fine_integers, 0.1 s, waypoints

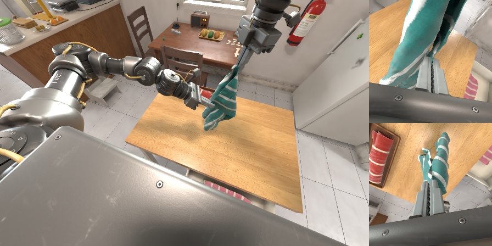R 547 -5 1272, -1 9 -100, -73 -68 -6, 2. L 492 51 1107, 26 -82 -51, -92 -37 14, 2. Base. Camera 115 26 1521, 50 20 -84, 37 -93 0
54662,-463,127153,-28030,12250,678,218,49218,5063,110688,19353,-11973,9835,187,0,0,0

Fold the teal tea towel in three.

54008,-36,127145,-27731,13110,757,0,48770,7345,111942,19297,-12421,9639,14,-45,0,0
